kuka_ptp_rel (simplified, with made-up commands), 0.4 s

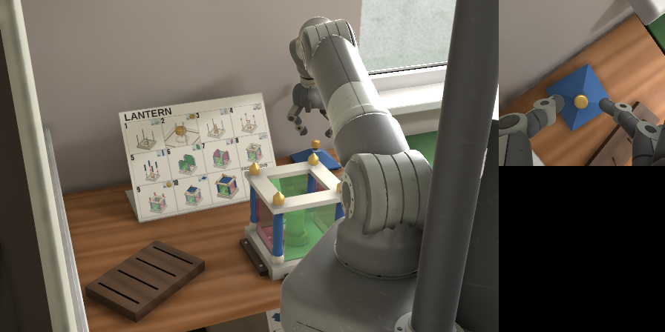R joints 50 67 -13 45 -13 59 96, 496 -712 113, 4 -34 -94, -98 -21 4, 51, tips 0 -39 176, 30 125 157, 0 36 178, -30 122 160. Torso joints 776. Base. Camera -166 780 793, 46 -77 -44, -86 -51 -1

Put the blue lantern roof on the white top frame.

PTP_REL {A1 0.11, A2 1.73, A3 0.09, A4 0.43, A5 0.84, A6 -2.57, A7 0.95}
GRIP(34.3)
SET_thumb({thumb_x 0.0, thumb_y 7.1, thumb_z -0.1})
SET_middle({middle_x 0.0, middle_y -6.3, middle_z -0.1})
SET_ring({ring_x 0.0, ring_y -1.0, ring_z 1.0})
